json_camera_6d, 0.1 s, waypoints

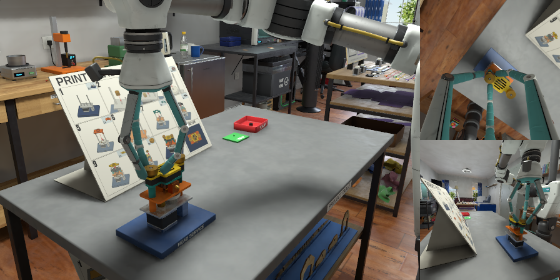R -104 50 651, 0 94 35, 45 -31 84, 31, tips 0 -22 199, 19 11 199, -19 11 199. Base. Camera 415, 0 -94 -34
{"arm": {"position": [-0.104, 0.050, 0.651], "rotation": [-0.894, -0.157, 0.419, 0.448, -0.309, 0.839], "gripper": 0.031, "thumb": [0.000, -0.022, 0.199], "index": [0.019, 0.011, 0.199], "middle": [-0.019, 0.011, 0.199]}, "base": [0.000, 0.000, 0.000]}

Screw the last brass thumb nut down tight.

{"arm": {"position": [-0.105, 0.050, 0.651], "rotation": [-0.913, 0.138, -0.385, -0.409, -0.318, 0.855], "gripper": 0.031, "thumb": [0.000, -0.021, 0.199], "index": [0.019, 0.010, 0.200], "middle": [-0.018, 0.011, 0.199]}, "base": [0.000, 0.001, 0.000]}
